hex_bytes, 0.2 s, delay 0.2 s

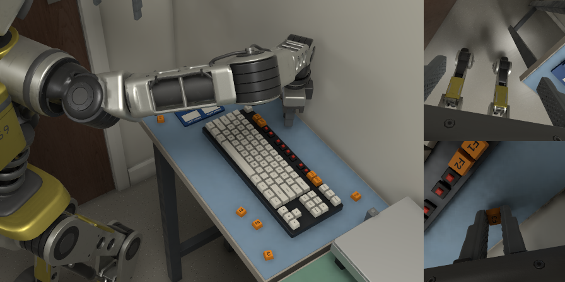R 187 996 960, 0 100 0, 3 0 100, 16. L -228 819 1164, 0 100 0, 87 0 -50, 110. Base. Camera 1025, 0 75 66, 100 0 0

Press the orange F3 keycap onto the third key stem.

8627B27957F37FACB5F12800800800800800800000800800800
